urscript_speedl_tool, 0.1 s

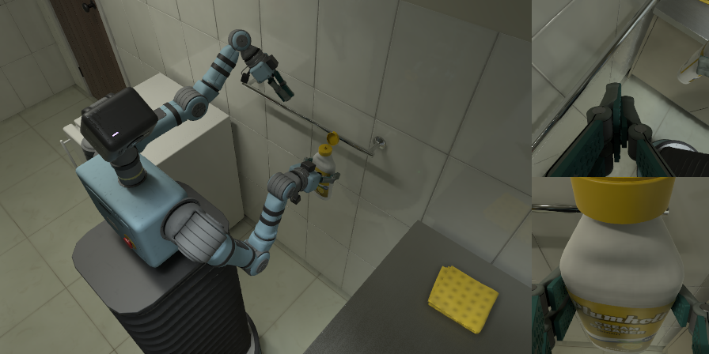R 138 947 860, 58 46 67, 75 0 -66, 78. L 27 828 1084, 60 78 -19, -16 -11 -98, 0. Camera 1182, -3 75 66, 100 5 0

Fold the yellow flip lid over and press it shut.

speedl(in_tool([0.054, -0.185, 0.059, 0.66, 0.00, -0.33]), a=5) # right
rq_move(111) # right
speedl(in_tool([0.103, 0.051, -0.019, -0.13, 0.27, 0.40]), a=5) # left
rq_move(255) # left
